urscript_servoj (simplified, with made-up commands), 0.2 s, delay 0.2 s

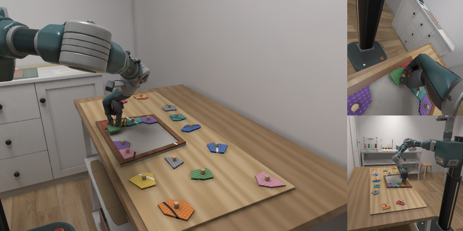R joints 91 56 -114 110 122 -58 -83, 388 -125 53, 0 -1 -100, -51 86 -1, 1, tips 15 35 125, 16 58 126, 7 44 70, -10 40 62, -21 39 56. Torso joints 677. Base. Camera 169 -1063 460, 41 83 -38, 90 -44 -1
servoj([1.5813, 0.9702, -1.9815, 1.9136, 2.1207, -1.0141, -1.4522])
rq_move(253)
set_thumb([0.015, 0.035, 0.125])
set_index([0.016, 0.058, 0.126])
set_middle([0.007, 0.044, 0.070])
set_ring([-0.010, 0.040, 0.062])
set_little([-0.021, 0.039, 0.056])
set_torso([0.677])
set_base([0.000, 0.000, 0.0000])

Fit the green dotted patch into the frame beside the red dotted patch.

servoj([1.5772, 0.9713, -1.9792, 1.9080, 2.1231, -1.0176, -1.4592])
rq_move(255)
set_thumb([0.015, 0.039, 0.123])
set_index([0.016, 0.053, 0.125])
set_middle([0.006, 0.043, 0.070])
set_base([0.000, 0.000, 0.0002])
